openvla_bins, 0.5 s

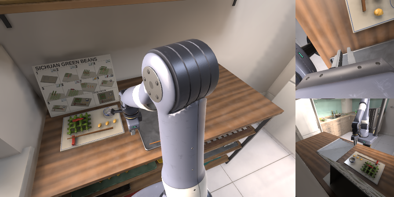R -75 157 696, -3 73 69, -31 -66 69, 18. Base. Camera 674, 0 -72 -70

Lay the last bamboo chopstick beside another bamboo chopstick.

218 132 125 130 130 127 42 128 128 128
